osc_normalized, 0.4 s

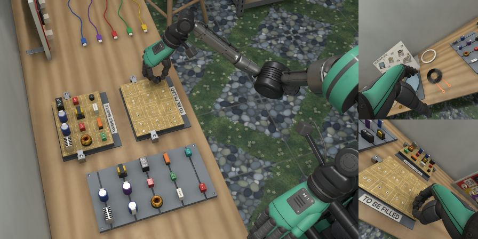R 432 -634 47, -5 0 -100, 98 -18 -5, 8, tips 15 33 124, 24 54 125, 6 58 125, -10 42 56, -22 42 51. L 491 9 277, 0 0 -100, -100 0 0, 96, tips 15 12 123, 21 -106 124, 4 -106 125, -13 -107 122, -28 -104 102. Base. Camera 832 210 1104, -29 -51 -81, -87 49 1

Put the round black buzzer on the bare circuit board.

[0.000, 0.002, -0.032, 0.000, 0.000, 0.000, 1.00, 0.000, 0.000, 0.000, 0.000, 0.000, 0.000, 0.000, 0.000, 0.000, 0.000, 0.000, 0.000, 0.000, 0.000, 0.000, 0.000, 0.000, 0.000, 0.000, 0.000, 0.000, -1.00, 0.000, 0.000, 0.000, 0.000, 0.000, 0.000, 0.000, 0.000, 0.000, 0.000, 0.000, 0.000, 0.000, 0.000, 0.000, 0.000, 0.000, 0.000]
